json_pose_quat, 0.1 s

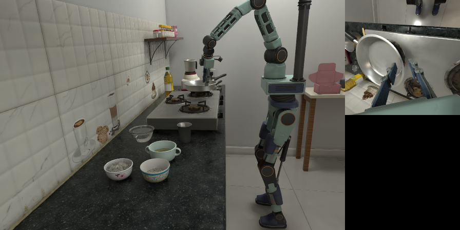R 481 47 220, 13 -34 -93, -36 86 -37, 40. Base. Camera 330 1712 501, 22 -93 -29, -97 -22 -6
{"arm": {"position": [0.481, 0.047, 0.220], "rotation": [0.033, -0.192, 0.963, -0.185], "gripper": 0.040}, "base": [0.000, 0.000, 0.000]}

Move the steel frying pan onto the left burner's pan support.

{"arm": {"position": [0.487, 0.034, 0.194], "rotation": [0.028, -0.193, 0.963, -0.188]}}
